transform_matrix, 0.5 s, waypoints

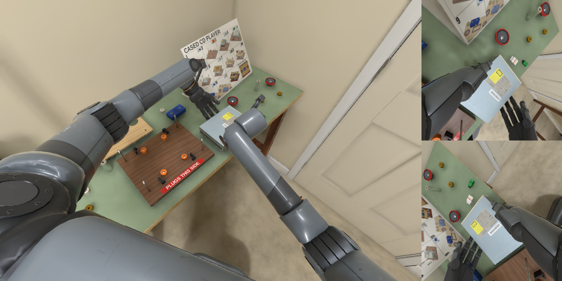R 631 129 941, 53 77 -35, 15 -49 -86, 28, tips 58 103 74, 33 143 96, 6 153 101, -22 144 97. L 657 178 942, -30 -90 -33, -47 -16 87, 28, tips 58 -103 74, 33 -143 97, 6 -153 101, -22 -144 97. Base. Camera 120 25 1493, 56 20 -80, 34 -94 0
right matrix: 0.834 0.147 0.532 0.631 -0.407 -0.488 0.772 0.129 0.373 -0.860 -0.348 0.941; gripper: 0.028; thumb: 0.058 0.103 0.074; index: 0.033 0.143 0.096; middle: 0.006 0.153 0.101; ring: -0.022 0.144 0.097
left matrix: 0.831 -0.469 -0.299 0.657 -0.414 -0.164 -0.895 0.178 0.371 0.868 -0.330 0.942; gripper: 0.028; thumb: 0.058 -0.103 0.074; index: 0.033 -0.143 0.097; middle: 0.006 -0.153 0.101; ring: -0.022 -0.144 0.097
base: 0.000 0.000 0.000

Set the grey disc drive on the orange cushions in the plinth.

right matrix: 0.834 0.146 0.532 0.640 -0.407 -0.489 0.772 0.146 0.373 -0.860 -0.348 0.941; index: 0.033 0.143 0.097; middle: 0.006 0.152 0.101; ring: -0.022 0.144 0.098
left matrix: 0.829 -0.471 -0.301 0.649 -0.418 -0.165 -0.893 0.162 0.371 0.867 -0.333 0.943; gripper: 0.017; thumb: 0.057 -0.103 0.074; ring: -0.021 -0.145 0.097
